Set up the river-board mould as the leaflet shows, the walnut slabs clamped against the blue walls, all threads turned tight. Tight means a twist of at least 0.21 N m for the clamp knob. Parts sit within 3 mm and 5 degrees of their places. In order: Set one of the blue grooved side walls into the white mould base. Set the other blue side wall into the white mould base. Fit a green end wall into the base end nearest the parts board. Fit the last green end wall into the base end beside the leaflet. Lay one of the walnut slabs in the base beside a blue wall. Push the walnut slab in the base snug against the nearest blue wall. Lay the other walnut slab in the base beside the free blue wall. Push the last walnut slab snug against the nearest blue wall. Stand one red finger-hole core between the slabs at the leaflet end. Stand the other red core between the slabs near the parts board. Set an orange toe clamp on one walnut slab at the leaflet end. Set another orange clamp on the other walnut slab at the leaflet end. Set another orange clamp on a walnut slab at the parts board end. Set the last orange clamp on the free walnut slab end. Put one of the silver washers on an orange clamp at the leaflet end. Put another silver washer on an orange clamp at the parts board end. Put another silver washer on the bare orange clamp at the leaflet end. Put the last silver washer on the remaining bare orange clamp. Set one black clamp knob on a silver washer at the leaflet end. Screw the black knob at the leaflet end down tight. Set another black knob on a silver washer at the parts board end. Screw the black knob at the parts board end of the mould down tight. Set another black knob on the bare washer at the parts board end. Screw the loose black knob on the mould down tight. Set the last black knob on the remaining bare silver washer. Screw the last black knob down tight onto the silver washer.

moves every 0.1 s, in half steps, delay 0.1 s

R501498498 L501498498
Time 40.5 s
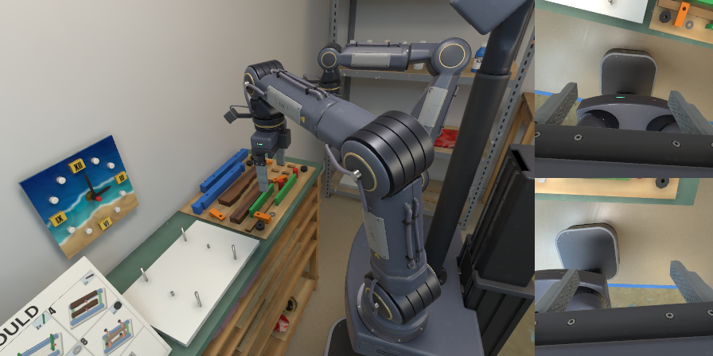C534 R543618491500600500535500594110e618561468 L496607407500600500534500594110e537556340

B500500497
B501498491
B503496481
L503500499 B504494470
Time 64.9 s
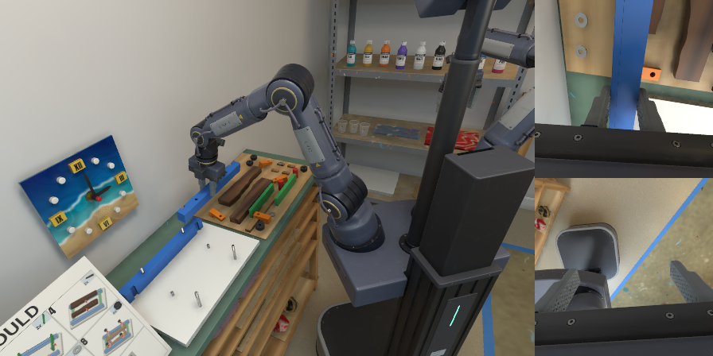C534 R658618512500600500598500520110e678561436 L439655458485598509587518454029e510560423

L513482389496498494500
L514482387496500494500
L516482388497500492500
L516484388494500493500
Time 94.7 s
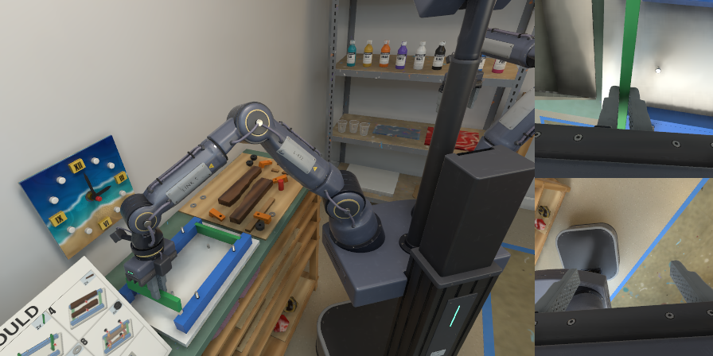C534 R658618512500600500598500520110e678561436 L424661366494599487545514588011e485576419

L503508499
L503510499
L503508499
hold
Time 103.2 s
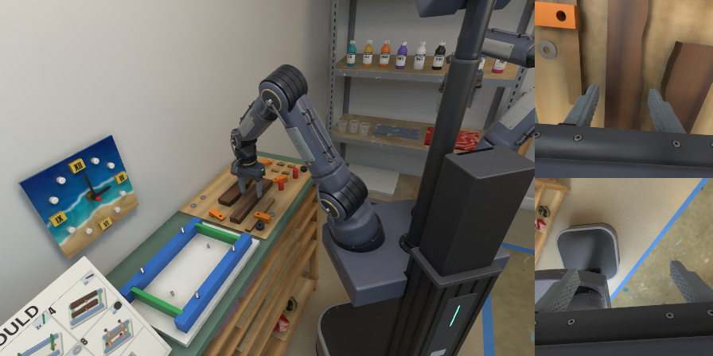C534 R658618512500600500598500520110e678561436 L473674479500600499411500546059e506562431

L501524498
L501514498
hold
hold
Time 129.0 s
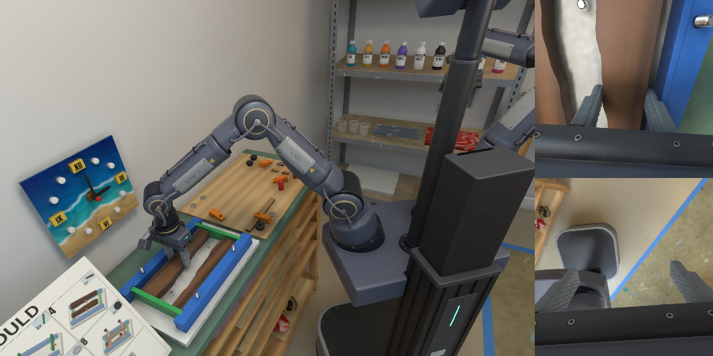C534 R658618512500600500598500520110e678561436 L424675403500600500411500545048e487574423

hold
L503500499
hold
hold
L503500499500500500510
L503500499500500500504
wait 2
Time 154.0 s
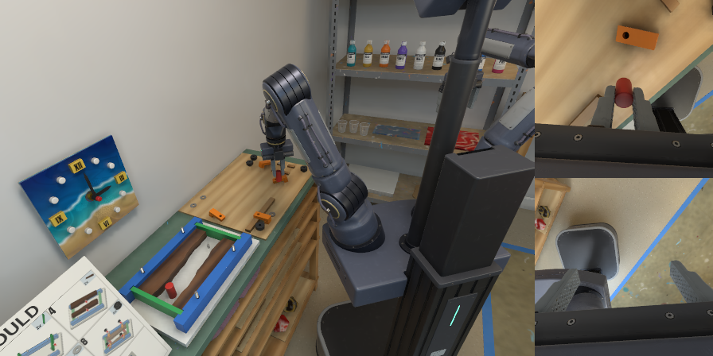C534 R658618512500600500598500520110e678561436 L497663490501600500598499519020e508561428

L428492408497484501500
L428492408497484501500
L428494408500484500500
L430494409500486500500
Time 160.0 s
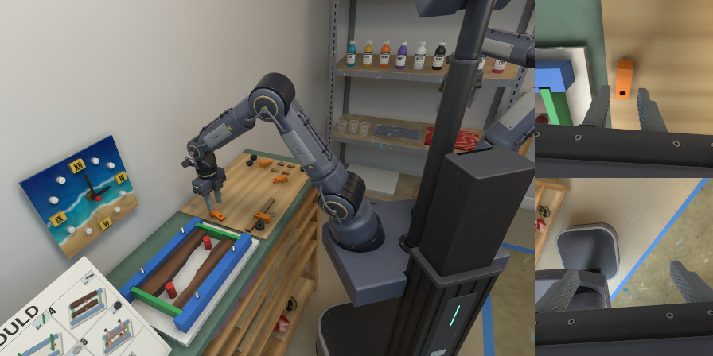C534 R658618512500600500598500520110e678561436 L443669459500600500556500583032e499565429

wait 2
L502508496
L502518496
L501530498
L501534498
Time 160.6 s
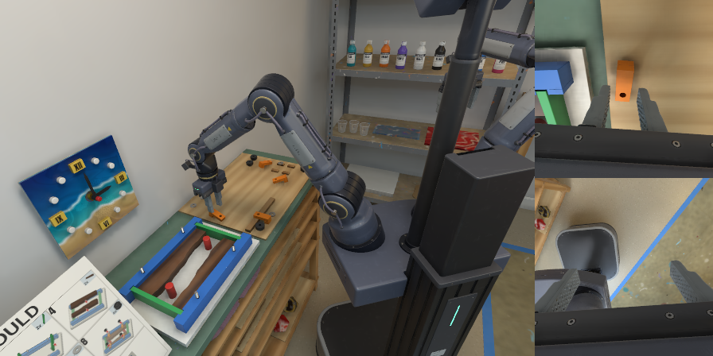C534 R658618512500600500598500520110e678561436 L443672458500600500556500583032e498566429

L501534498
L503528499
L503518499
L501510498
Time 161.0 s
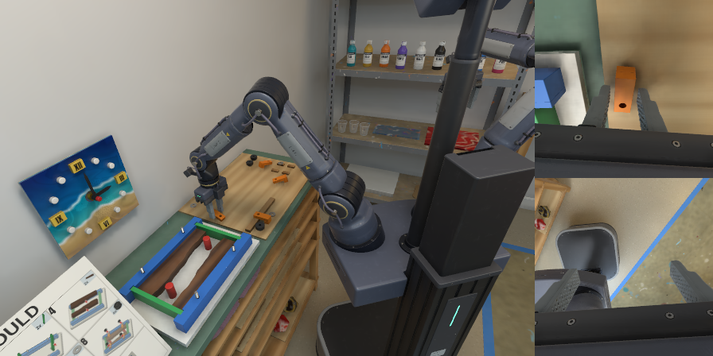C534 R658618512500600500598500520110e678561436 L443678458500600500556500583032e495568431

L501504498
hold
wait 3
L501498498500500500468
hold
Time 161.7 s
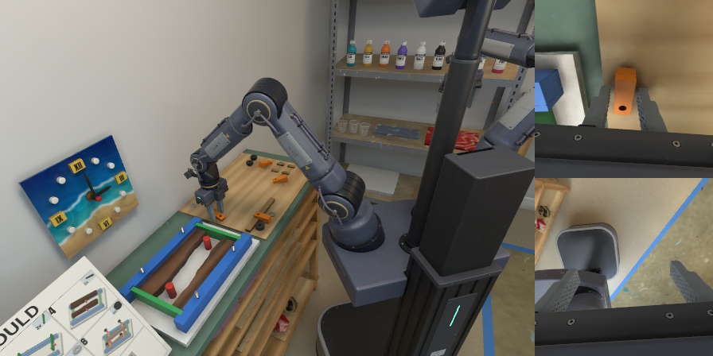C534 R658618512500600500598500520110e678561436 L443680458500600500556500583032e495569432

hold
hold
hold
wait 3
L501486498
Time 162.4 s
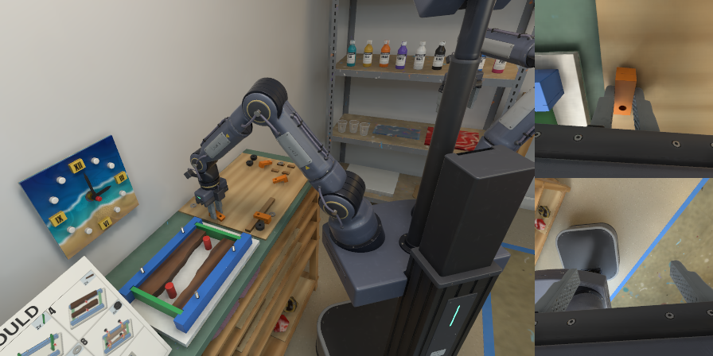C534 R658618512500600500598500520110e678561436 L443679458500600500556500583021e495569432

L502470496
L500446482
L500432462499498497500
L499436433498496495500
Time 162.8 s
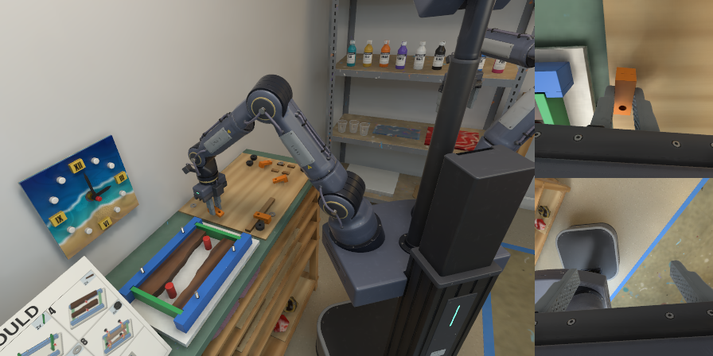C534 R658618512500600500598500520110e678561436 L443672456500600499556500583021e498567430

L499454409495496491500
L498468393495496491500
L497474390495496491500
L498478388494496493500
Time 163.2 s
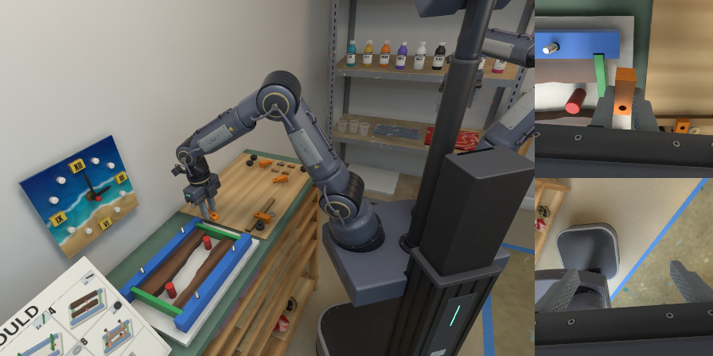C534 R658618512500600500598500520110e678561436 L443663437506600497553499585021e503563424

L498478388494496493500
L498478388494496493500
L499478391495496491500
L499480391495496491500
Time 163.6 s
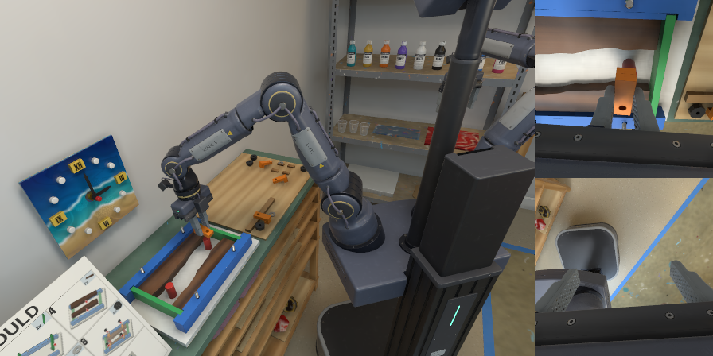C534 R658618512500600500598500520110e678561436 L442658414512599494551499586021e504563422

L498478388494496493500
L499478391494496493500
L499478391493496492500
L499484391493496492500
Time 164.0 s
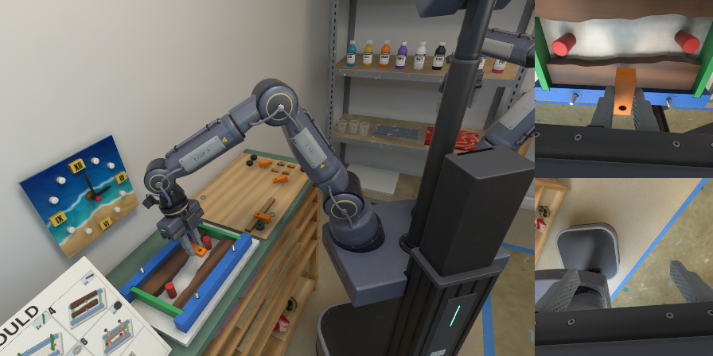C534 R658618512500600500598500520110e678561436 L442654391518598491548499588021e500565420

L499496395494496493500
L498520420496496494500
L500542449
L500542476
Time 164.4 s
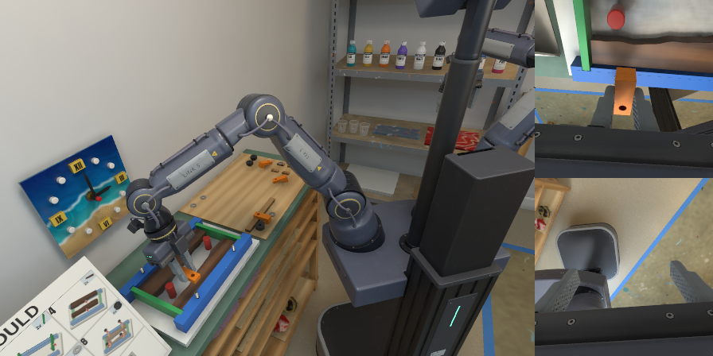C534 R658618512500600500598500520110e678561436 L441656372523597489546499589021e492571417

L502530490
hold
L502504501
hold
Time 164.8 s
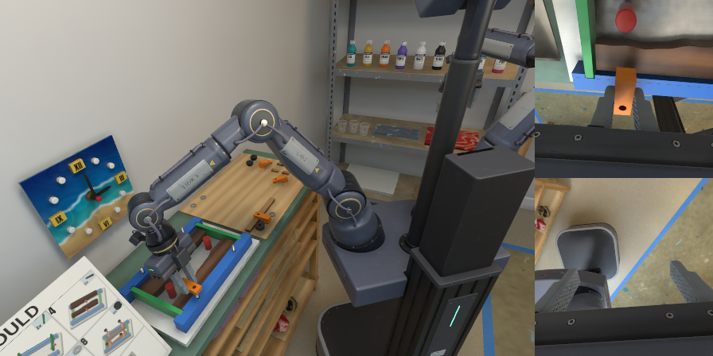C534 R658618512500600500598500520110e678561436 L441661370523597488546500589021e488574416

hold
hold
L502498501
L503498504
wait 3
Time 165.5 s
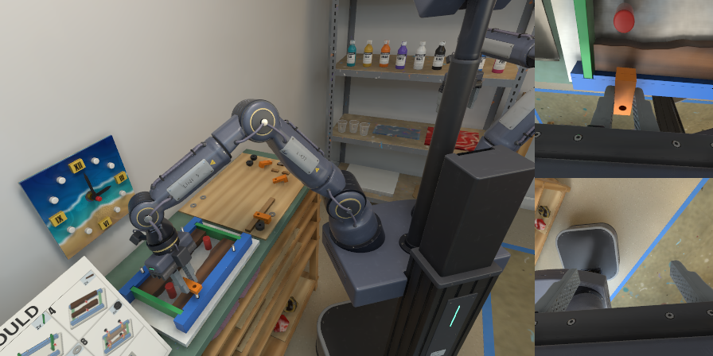C534 R658618512500600500598500520110e678561436 L441661371523597488546500589021e489573416

L500502500
L501506498498500499500
L501510498
L503510499
L502510501
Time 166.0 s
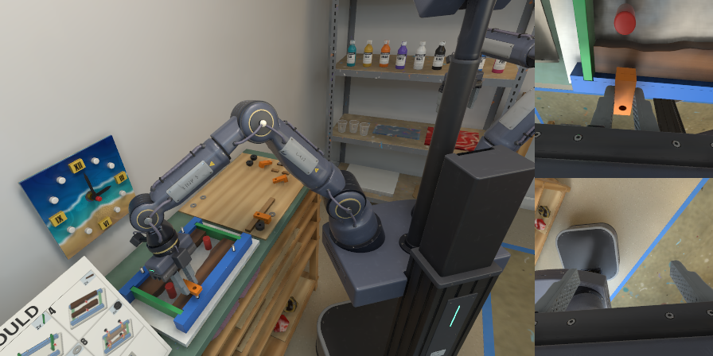C534 R658618512500600500598500520110e678561436 L441663371523596488546500589021e488574416

L502510501
L500510500
L501510498
L503510499
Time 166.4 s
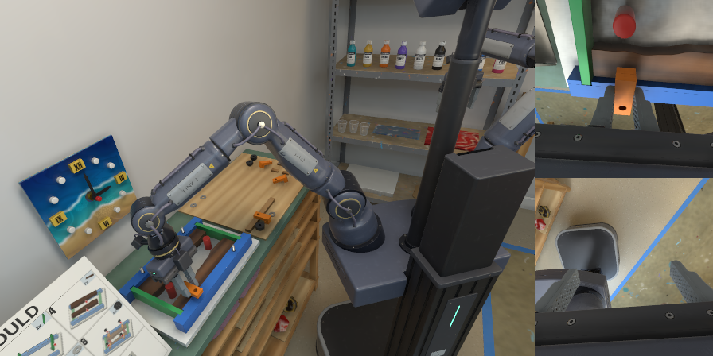C534 R658618512500600500598500520110e678561436 L441665371523596488546500589021e487575416

L502510501
L502510501
L500510500
L502510501
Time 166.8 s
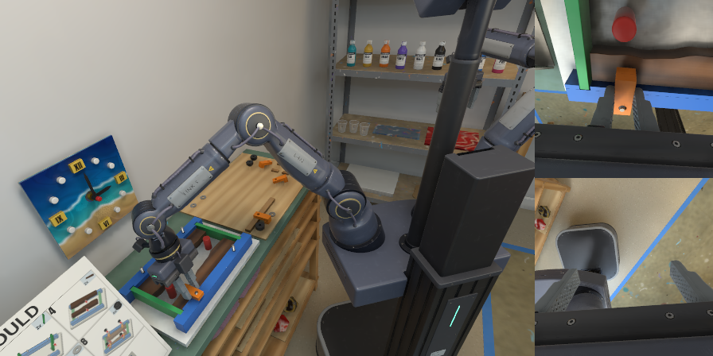C534 R658618512500600500598500520110e678561436 L441668371523596488546500589021e486576416

L500508500
hold
L501502498
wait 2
L500498500500500500500
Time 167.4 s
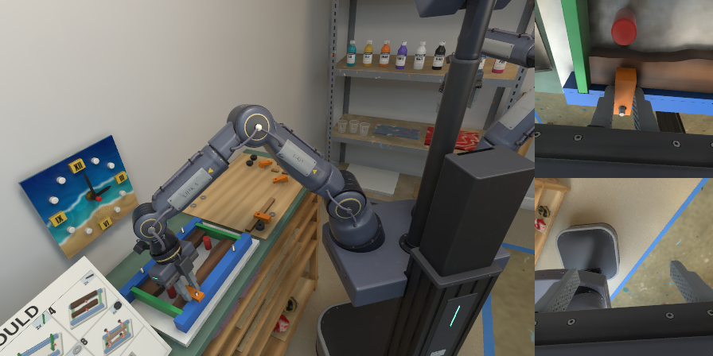C534 R658618512500600500598500520110e678561436 L441669371524596488546500589021e485576416

hold
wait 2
L503498499500500500511
hold
hold
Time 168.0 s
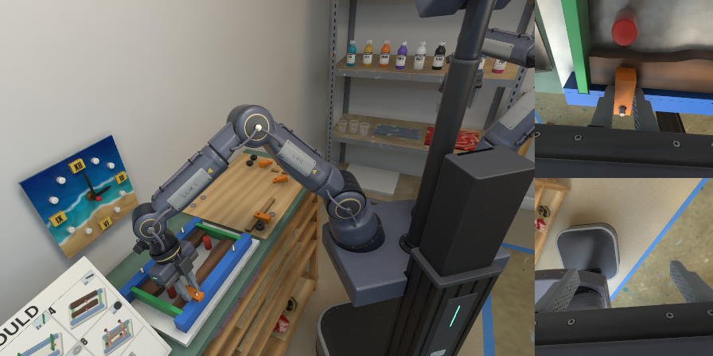C534 R658618512500600500598500520110e678561436 L441669371524596488546500589021e485576416

hold
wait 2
L502488501
L504476506
L515458525501500503500
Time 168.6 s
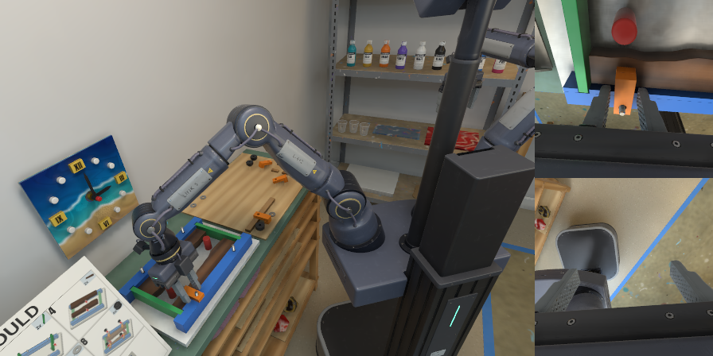C534 R658618512500600500598500520110e678561436 L441668371524596488546500589032e486576416

L528450549503500504500
L539462572504500506500
L547486587506500507500
L552498596505500509500
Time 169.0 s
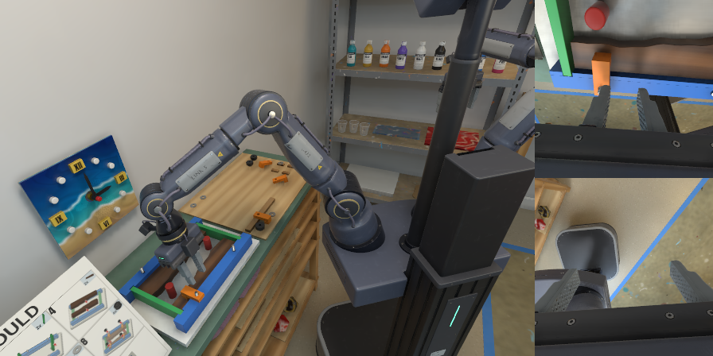C534 R658618512500600500598500520110e678561436 L446660380521597489546500589032e495568419

L553500598505500509500
L551500597506500507500
L550500595504500506500
L550500595504500506500
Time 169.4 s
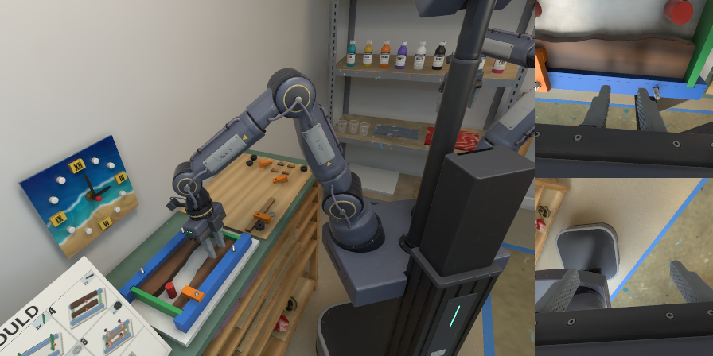C534 R658618512500600500598500520110e678561436 L456660400515599492546500589032e511559419

L552502596506500507500
L552502596507500508500
L551500597506500507500
L550500595506500507500
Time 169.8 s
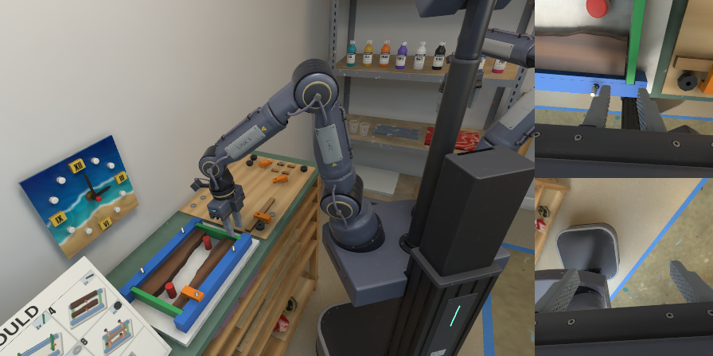C534 R658618512500600500598500520110e678561436 L467661420509599495546500589032e524556415

L550502595505500509500
L550504595505500509500
L548508591506500507500
L540524574505500504500
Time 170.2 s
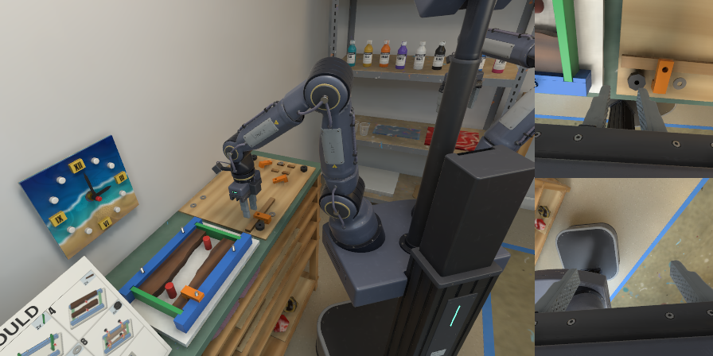C534 R658618512500600500598500520110e678561436 L477661440503600497546501589032e529555411

L529538551503500504500
L515538529
L506528512
L500514500
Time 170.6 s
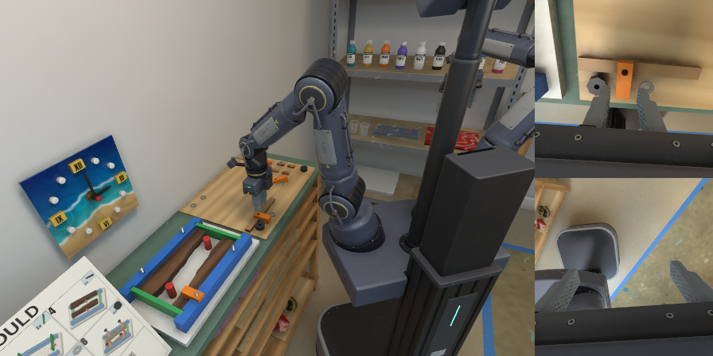C534 R658618512500600500598500520110e678561436 L483667452500600499546501589032e525556413

hold
hold
hold
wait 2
L499500497
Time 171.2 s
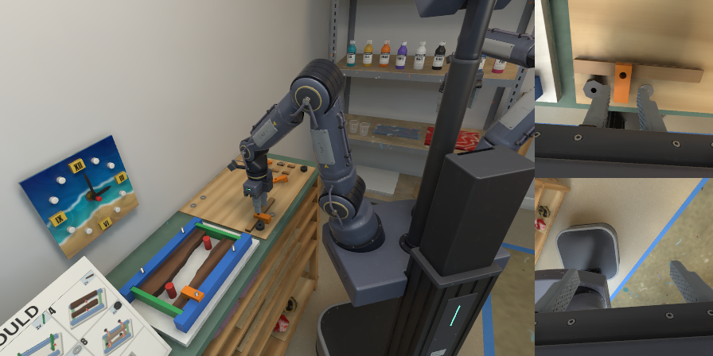C534 R658618512500600500598500520110e678561436 L483669452500600499546500589032e523556413

hold
hold
hold
L500512500500500500497
L498526499
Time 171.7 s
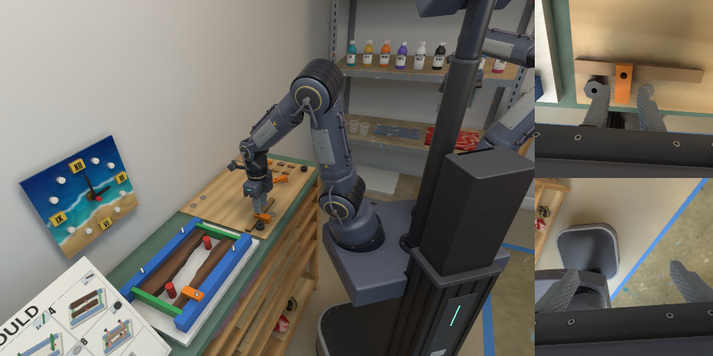C534 R658618512500600500598500520110e678561436 L483669452500600500546500589032e523556413

L499536497
L501536498
L503528499
L500518500
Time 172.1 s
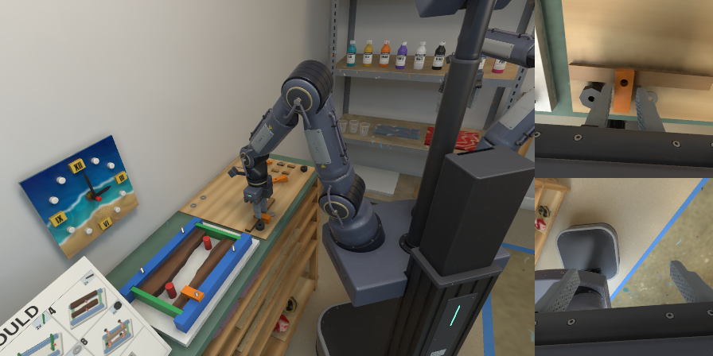C534 R658618512500600500598500520110e678561436 L483676452500600499546500589029e518557417

L500508500
hold
hold
hold
hold
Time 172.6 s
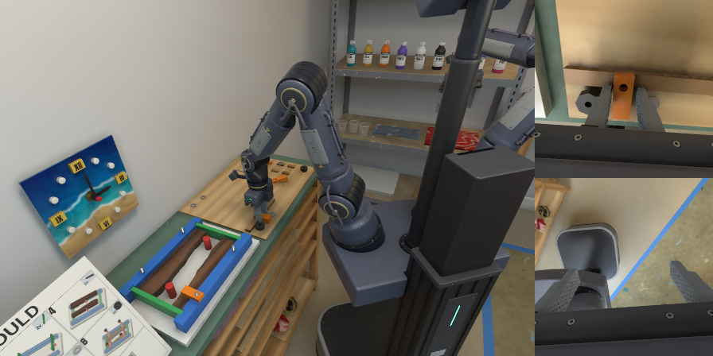C534 R658618512500600500598500520110e678561436 L483678452500600499546500589029e516558418

L501500498500500500471
hold
hold
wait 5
L498486499
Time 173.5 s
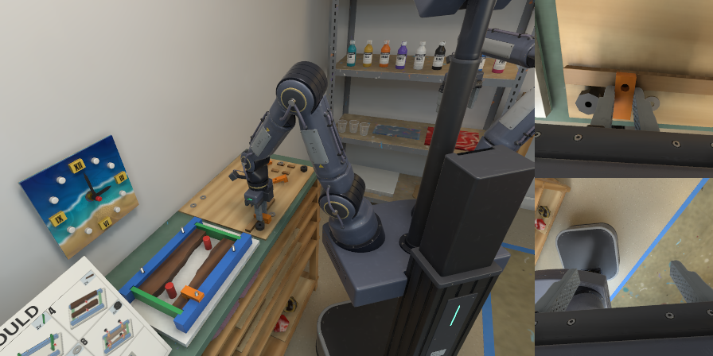C534 R658618512500600500598500520110e678561436 L483679452500600499546500589021e516558418

L495470496
L483450485
L467438471
L444446454
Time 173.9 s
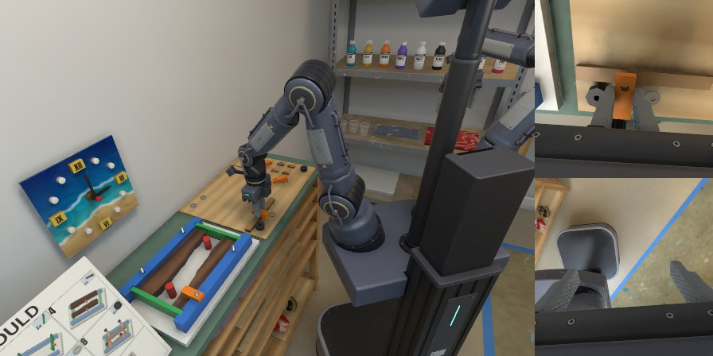C534 R658618512500600500598500520110e678561436 L480671450500600500546500589021e520557415

L428466442
L416476434
L414480430
L415482431
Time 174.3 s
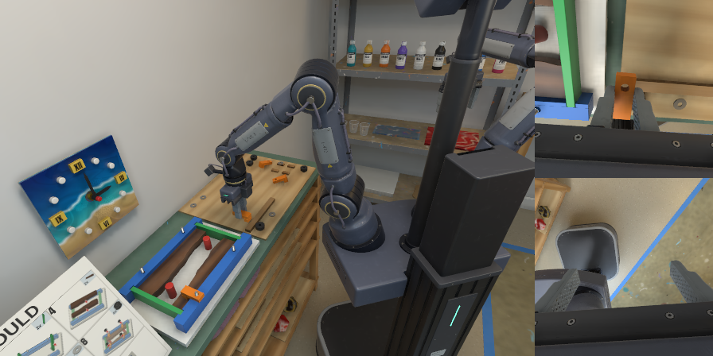C534 R658618512500600500598500520110e678561436 L466664438501600500546500589021e522556415

L414484430498500499500
L417484432
L417484432500498500500
L417482432
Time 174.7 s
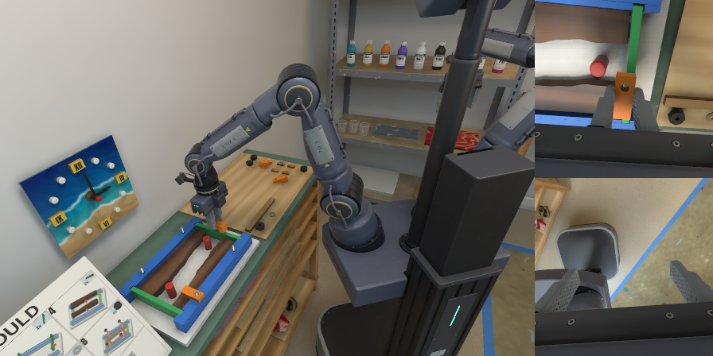C534 R658618512500600500598500520110e678561436 L448660424501600499546500589021e514558419

L417482432
L417482432e437532501
L416482434
L419482433
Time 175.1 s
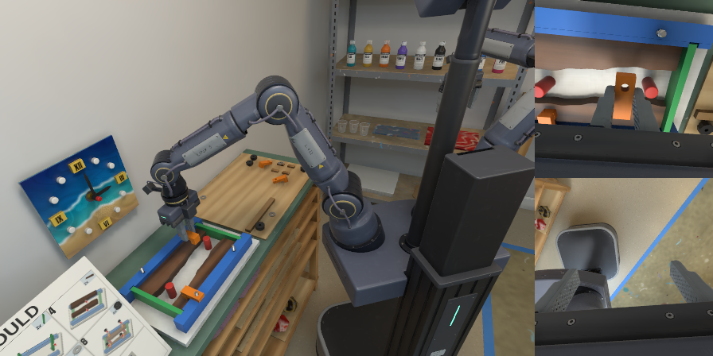C534 R658618512500600500598500520110e678561436 L431657409502600500546500589021e501564421

L417484432498500499500
L415486431
L420494435
L436514448
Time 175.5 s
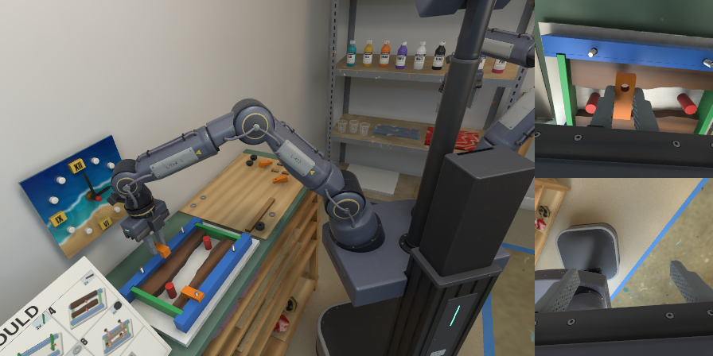C534 R658618512500600500598500520110e678561436 L413654396503600499546500589021e486575419

L455534463
L478536481
L494526495
L502512501
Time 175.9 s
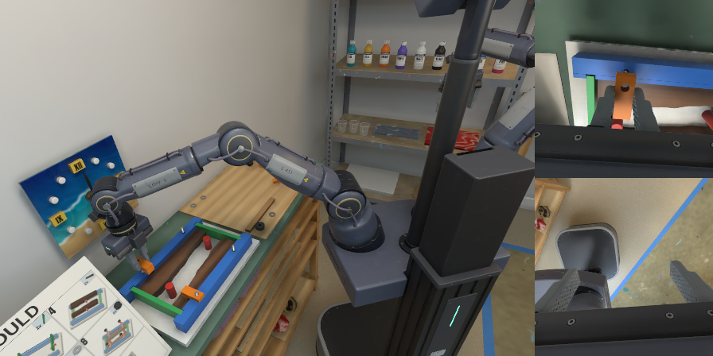C534 R657618512500600500598500520110e678561436 L405660389502600499546500589021e476586415

hold
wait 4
L503496499
L504496500
hold
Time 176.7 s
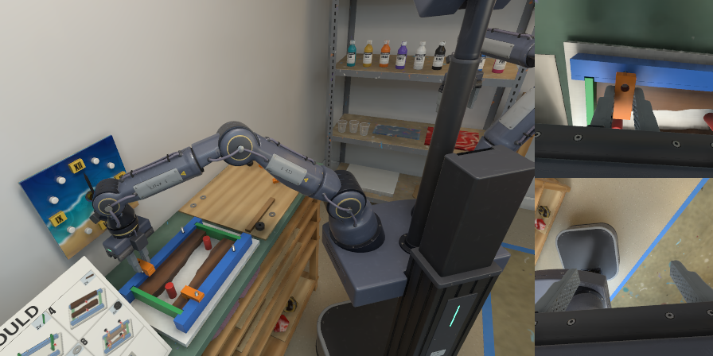C534 R658618512500600500598500520110e678561436 L405661389502600499546500589021e476587415

hold
hold
L500500500
L500504500
L502508501
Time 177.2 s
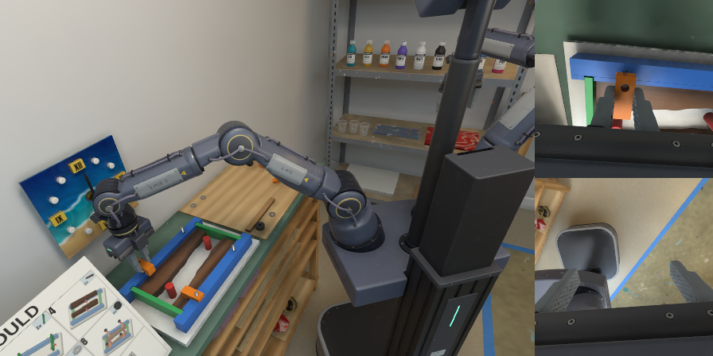C534 R658618512500600500598500520110e678561436 L405662389502600499546500589021e476586415

L502510501
L502510501
L503510499
L503510499
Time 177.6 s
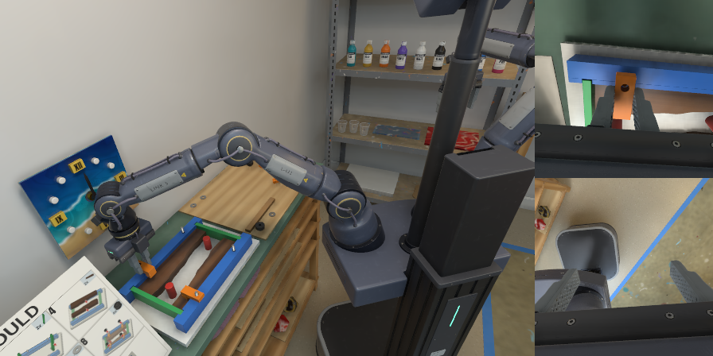C534 R658618512500600500598500520110e678561436 L405664389502600499546500589021e476587415

L503510499
L502510501
L500510500
L500510500
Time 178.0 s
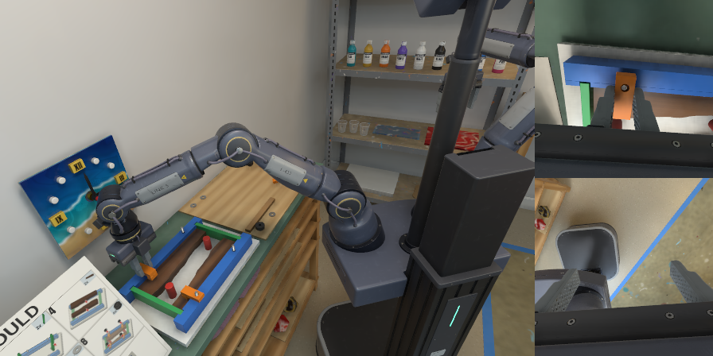C534 R658618512500600500598500520110e678561436 L405667389502600499546500589021e476588415

L503510499
L503510499
L503506499
hold
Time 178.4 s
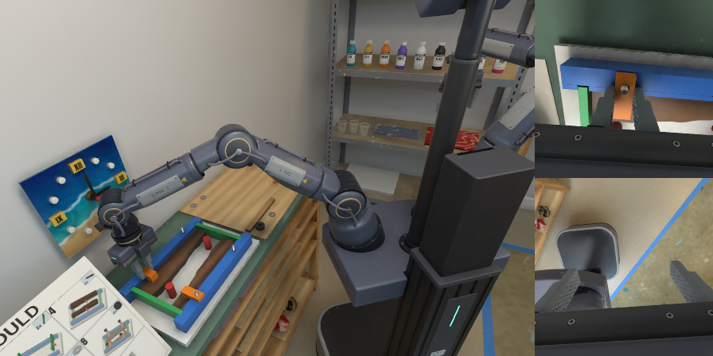C534 R658618512500600500598500520110e678561436 L405669389502600499546500589021e475588415

hold
L503500499500500500511
hold
hold
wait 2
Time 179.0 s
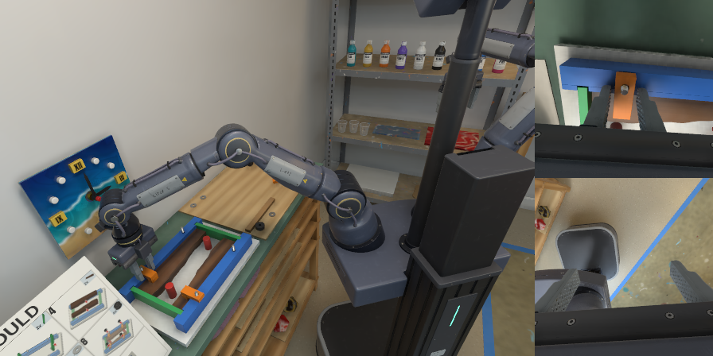C534 R658618512500600500598500520110e678561436 L405669389502600499546500589032e475588415

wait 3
L502486501
L505470504
L515446516500498500500
L528436533500496500500
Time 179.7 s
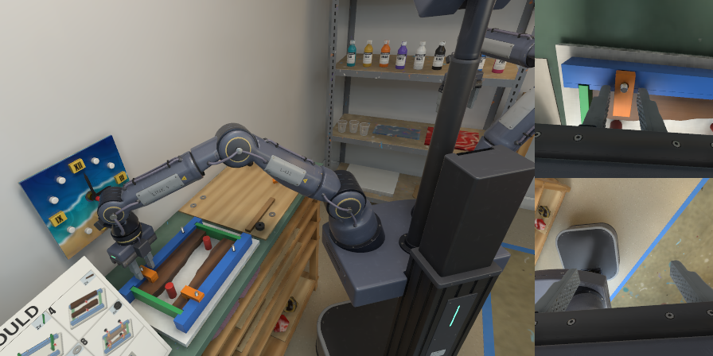C534 R657618512500600500598500520110e678561436 L405667389502600499546500589032e476587415

L548450558500492500500
L564476575500490500500
L572492585500488500500
L572498585500488500500
